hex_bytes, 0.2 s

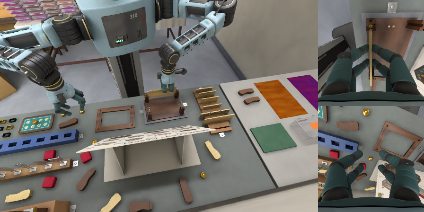R -353 510 347, 0 100 0, 88 0 48, 33, tips 19 -25 131, 19 25 131, -19 25 131, -19 -25 131. L 38 599 521, 0 100 3, 17 3 -98, 0, tips 19 6 130, 19 -8 131, -19 -7 130, -19 7 130. Base. Camera 691, 0 82 57, 100 1 0

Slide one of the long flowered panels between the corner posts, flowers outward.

800800800800800800B418008008008008008008008008008008008007FF80A8B17FD7DA801FFF800800800800800800800800800800800800800800800
